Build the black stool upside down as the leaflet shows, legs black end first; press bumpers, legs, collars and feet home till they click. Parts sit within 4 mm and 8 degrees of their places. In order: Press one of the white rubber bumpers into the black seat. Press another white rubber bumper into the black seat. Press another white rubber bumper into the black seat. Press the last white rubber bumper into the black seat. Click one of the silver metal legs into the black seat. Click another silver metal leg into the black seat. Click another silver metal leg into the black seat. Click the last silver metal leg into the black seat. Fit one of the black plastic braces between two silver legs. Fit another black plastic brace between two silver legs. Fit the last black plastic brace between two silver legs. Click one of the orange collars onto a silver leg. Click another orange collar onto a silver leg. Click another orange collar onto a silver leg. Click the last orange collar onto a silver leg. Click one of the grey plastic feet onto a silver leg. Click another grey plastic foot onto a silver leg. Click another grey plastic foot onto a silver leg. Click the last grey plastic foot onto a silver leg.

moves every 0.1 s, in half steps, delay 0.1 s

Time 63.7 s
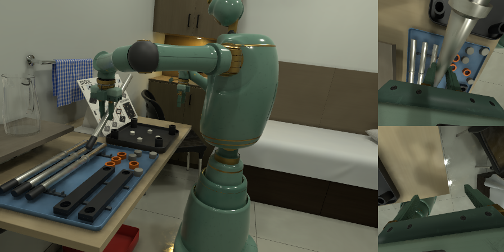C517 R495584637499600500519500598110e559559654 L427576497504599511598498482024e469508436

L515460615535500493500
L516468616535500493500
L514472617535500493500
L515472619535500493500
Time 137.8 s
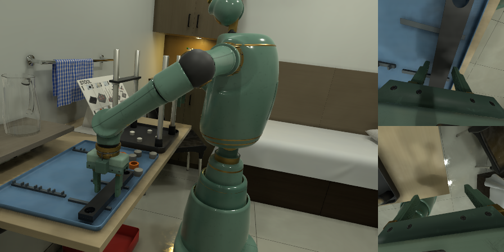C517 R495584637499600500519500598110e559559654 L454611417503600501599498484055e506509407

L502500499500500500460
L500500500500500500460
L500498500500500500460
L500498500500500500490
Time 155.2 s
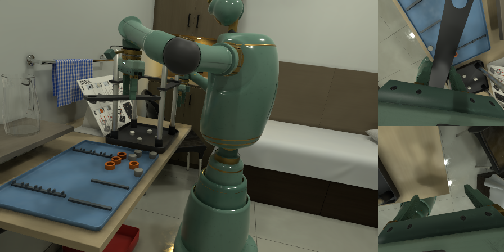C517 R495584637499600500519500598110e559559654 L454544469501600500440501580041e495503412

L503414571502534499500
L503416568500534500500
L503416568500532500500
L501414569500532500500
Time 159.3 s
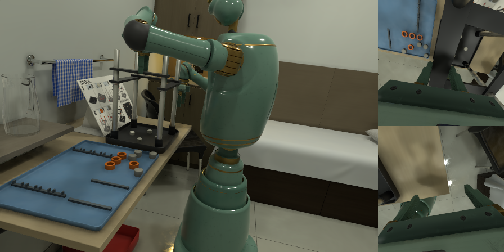C517 R495584637499600500519500598110e559559654 L454533525502600499519500598041e459495457

L500534500
L502522499
L502512499
L500504500
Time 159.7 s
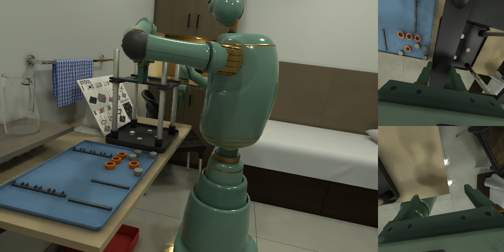C517 R495584637499600500519500598110e559559654 L454541525503600499520500598041e459501456

hold
hold
L500502500500500500517
hold
hold
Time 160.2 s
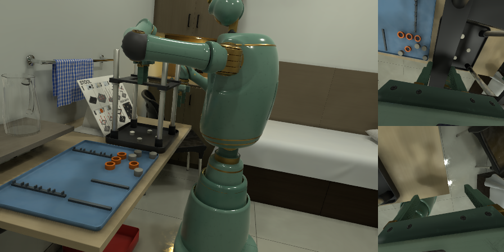C517 R495584637499600500519500598110e559559654 L454542525502600499520501598050e459501456

L502498499
L502494499
L502486499
L500474496
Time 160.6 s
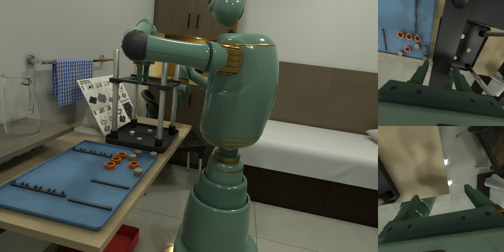C517 R495584637499600500519500598110e559559654 L454542525502600499520501598058e459501456

L498460492501502502500
L491458477501510506500
L482468455502518511500
L474480436504522514500
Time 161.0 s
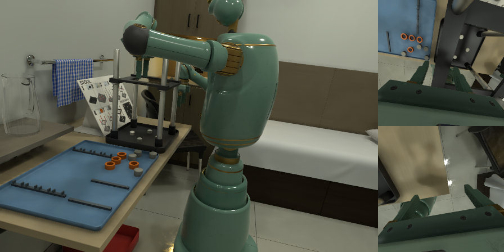C517 R495584637499600500519500598110e559559654 L453535523500600500523500597058e460496454

L468490426507528516500
L467496422507530516500
L466498420507530516500
L466498420509530518500
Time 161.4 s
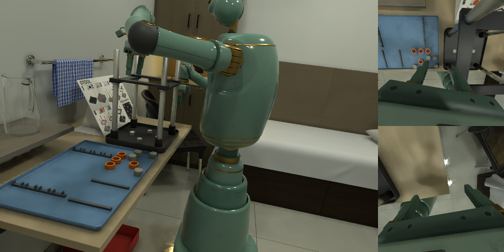C517 R495584637499600500519500598110e559559654 L446532507489599506543499590058e469495437

L466498420510530517500
L469502425511530514494
L473512432511530514500
L480534447511528514500
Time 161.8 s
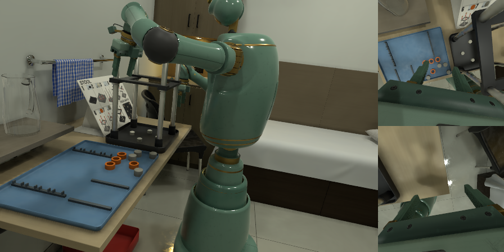C517 R495584637499600500519500598110e559559654 L439532490480596519563498578056e484499420

L489562462513528513500
L497582479513528511500
L502596487515528510500
L505602492515528510500
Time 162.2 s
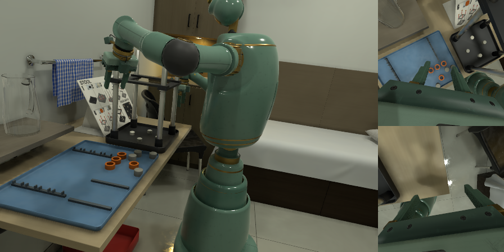C517 R495584637499600500519500598110e559559654 L437545482476591533579498562052e497505411

L506604494515528510500
L507604496516528507500
L509606495517526506500
L509604495517526506500
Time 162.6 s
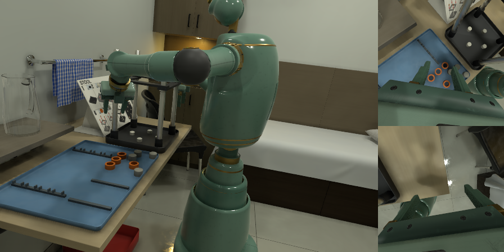C517 R495584637499600500519500598110e559559654 L438568480479585549590497543052e503509408

L509604495516526504500
L511600496514524503500
L511590496511520503500
L511572498507514500500
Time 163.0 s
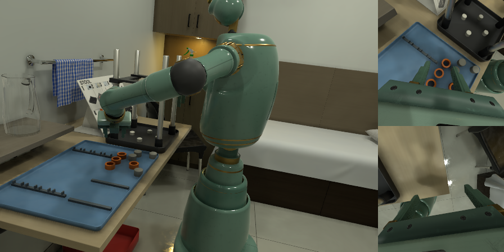C517 R495584637499600500519500598110e559559654 L440590479487577563597496525052e501517410

L507546500503506501500
L504524500501502502500e493506504
hold
hold
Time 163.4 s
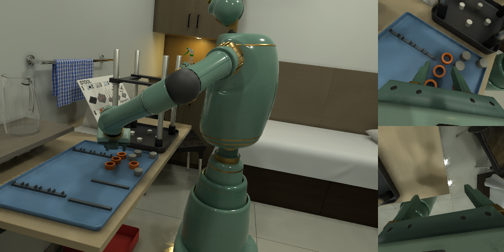C517 R495584637499600500519500598110e559559654 L441602479490574566598496518052e499522412

hold
hold
L502516499500502500500
L504532500
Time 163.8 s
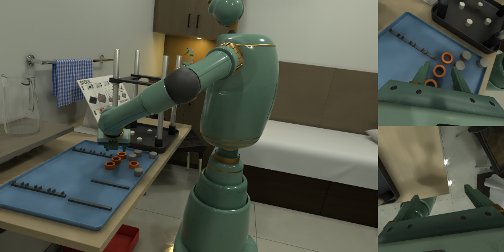C517 R495584637499600500519500598110e559559655 L441602478490574566598497518052e498522412

L503540501
L502540499
L503532501
L502522499
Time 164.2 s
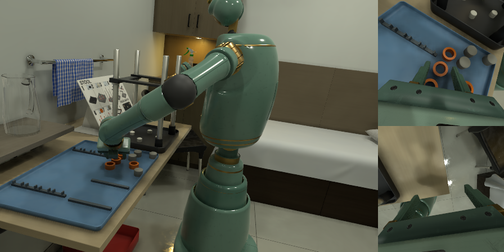C517 R495584637499600500519500598110e559559655 L442611478491574567598496517052e497526414

L500510500
hold
L502500499
L502500499500500500460
L500500500500500500460
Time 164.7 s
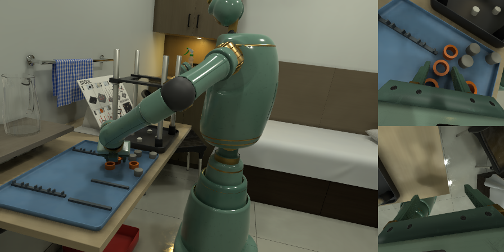C517 R495584637499600500519500598110e559559655 L442613478491574566598496518052e496528415

L500498500500500500460
hold
hold
hold
L500490500
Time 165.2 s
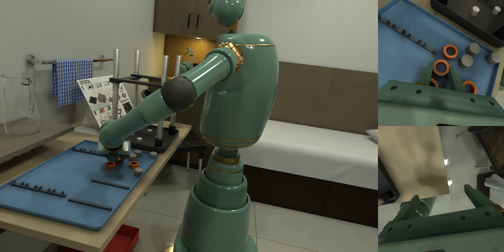C517 R495584637499600500519500598110e559559655 L442613478491574566598496517036e496528415

L500476500
L500456500
L499440505
L499426514
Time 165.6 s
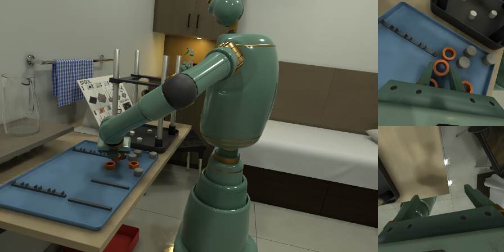C517 R495584637499600500519500598110e559559655 L442607478491574566598497518036e498525414

L498416524500500500500
L498408536500498500500
L499402545500496500500
L498402548
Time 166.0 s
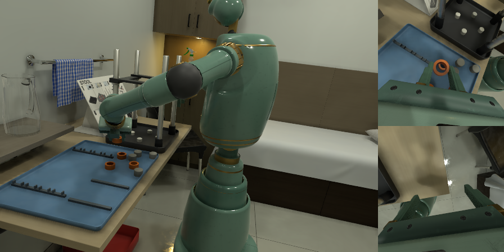C517 R495584637499600500519500598110e559559655 L441589484490575566598497519036e500518411

L497402550502498499500
L499402549502496499500
L499402549
L498400548501498502500e475478513
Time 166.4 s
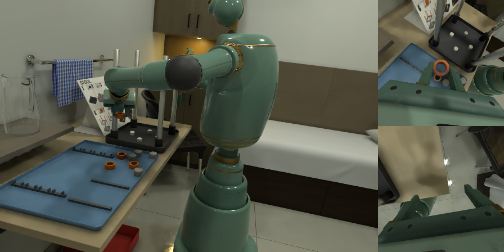C517 R495584637499600500519500598110e559559655 L440568494489575565598496521036e498513411

L498402548501496502500
L501402548
L501402548502496499500
L499400549
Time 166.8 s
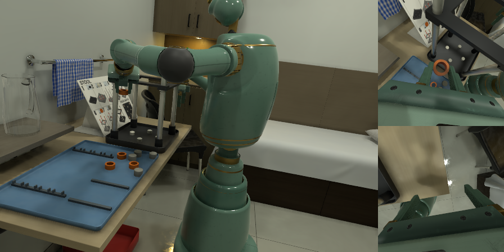C517 R495584637499600500519500598110e559559654 L440546505487575565597497523036e492509414

L499400549500498500500
L499400549500496500500
L502402550
L501404548501498502500
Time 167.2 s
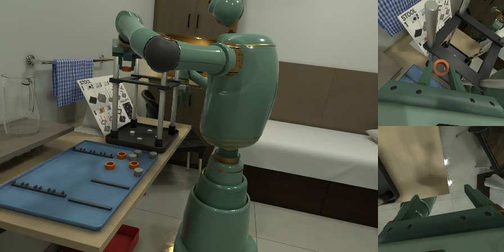C517 R495584637499600500519500598110e559559654 L439524516485575564596497526036e482503421

L500406551501496502500e461448549
L500418558
L501436569502498499500
L499466584502498499500
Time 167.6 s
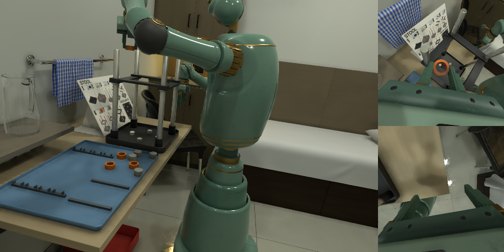C517 R495584637499600500519500598110e559559654 L439504527483575564596497528036e473492432

L497490597501496502500
L498504606
L499508608501498502500
L498510606
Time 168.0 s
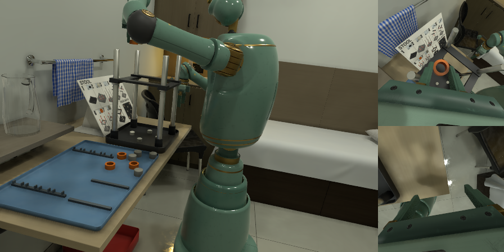C517 R495584637499600500519500598110e559559654 L437501548482575563595497530036e463487450

L499510603503498501500
L499508592503496501500
L498508578
L499506554
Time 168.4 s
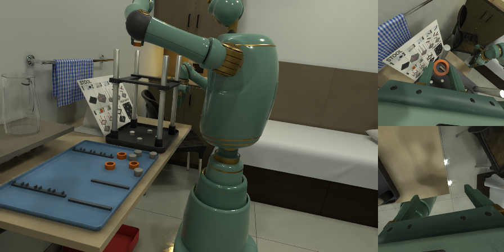C517 R495584637499600500519500598110e559559655 L437503570481575563595497532036e458485469

L500502531
L500500512
L501500502500500500500
hold
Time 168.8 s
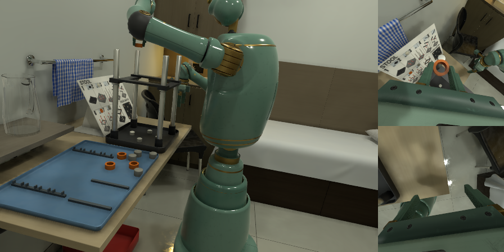C517 R495584637499600500519500598110e559559654 L436503579481575563595497532036e458485477

hold
L497502507
L494504517
L491506531
L489508537
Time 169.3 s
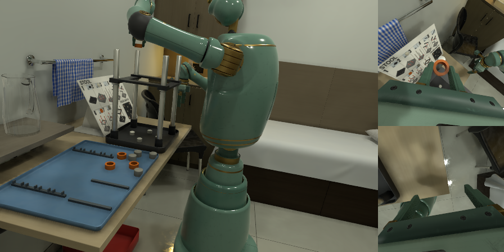C517 R495584637499600500519500598110e559559654 L435504581481575563595497532036e458485479

L491510528
L496510516
L500512507
L499514503
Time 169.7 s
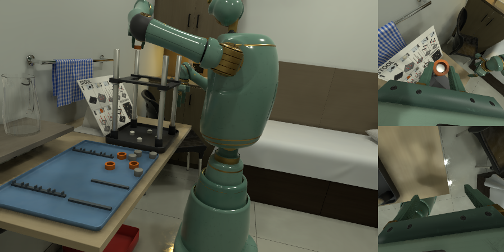C517 R495584637499600500519500598110e559559654 L433506587481575563595497532036e458486485

L500510500
L499506498
L499504498
hold
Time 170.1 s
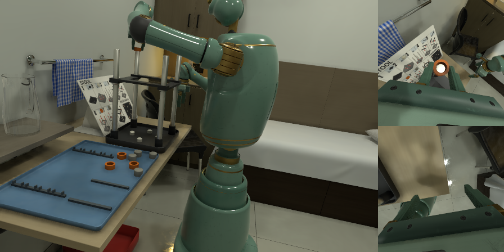C517 R495584637499600500519500598110e559559654 L433509587481575563595497532036e457487485

hold
hold
L500512500
L500528500
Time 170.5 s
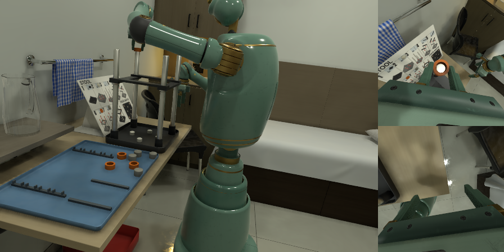C517 R495584637499600500519500598110e559559654 L433509587481575563595497532036e457487485

L499544498
L499554498
L499560498
L499560498
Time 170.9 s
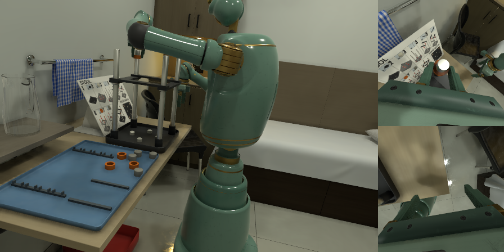C517 R495584637499600500519500598110e559559654 L433520587481575563595497532036e456492484

L499560498
L499560498
L500554500
L499546498
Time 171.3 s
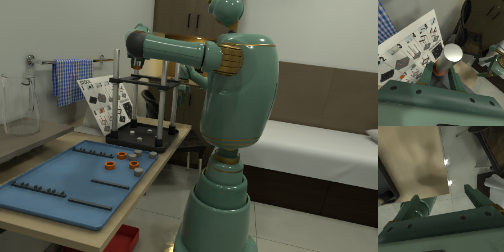C517 R495584637499600500519500598110e559559654 L434533587481575563595497532036e455500483

L499536498
L499528498
L499524498
L499528498
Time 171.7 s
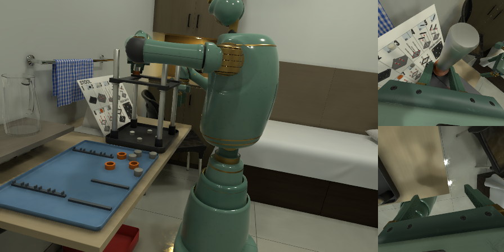C517 R495584637499600500519500598110e559559654 L434538587480574565595498532036e455505482

hold
L497528499493500497500
hold
hold
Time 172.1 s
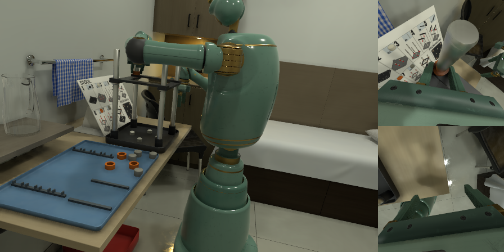C517 R495584637499600500519500598110e559559654 L434538587480573565595498532036e455505481

L499516498
L499508498
L499500498
L499494498
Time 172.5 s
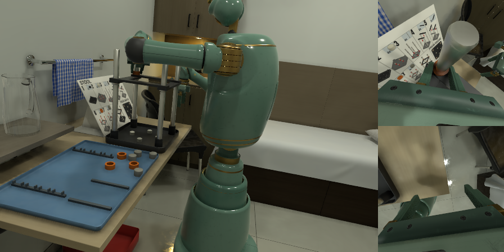C517 R495584637499600500519500598110e559559654 L434538587480574564595498531036e455505481

hold
hold
L499496498
L499500498499498498518
hold
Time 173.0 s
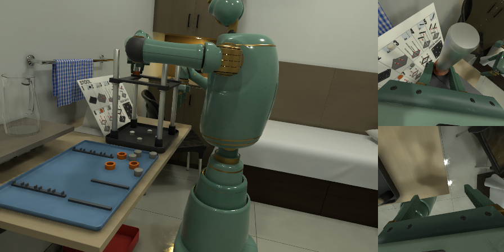C517 R495584637499600500519500598110e559559655 L434538587481575563595498531036e455504482

hold
hold
hold
L504492495
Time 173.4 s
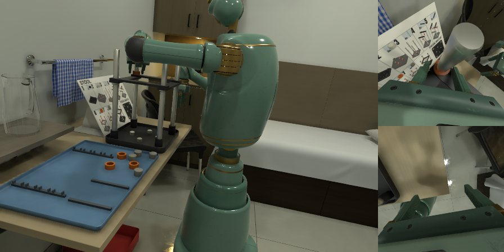C517 R495584637499600500519500598110e559559654 L433539587481575563595497532054e455504482

L504482488
L508468474
L513456460
L517452439
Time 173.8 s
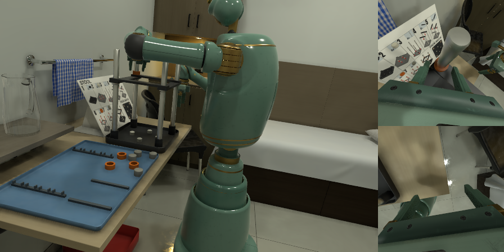C517 R495584637499600500519500598110e559559654 L435534583481575563595497532054e455502479

L520458420
L521474406500502500500
L521490399
L521498394500504500500
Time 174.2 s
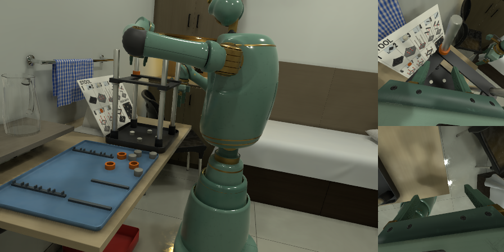C517 R495584637499600500519500598110e559559654 L439526565481575563595498532054e457498463

L522500392
L522502392
L521502390499504498500
L521502390
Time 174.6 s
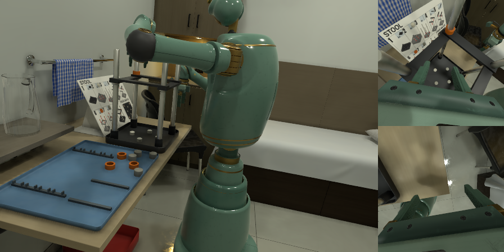C517 R495584637499600500519500598110e559559654 L445526541482575564595498530054e466500440

L522504392499502498497
L522512396497504499497
L520524404
L516548418499504498500
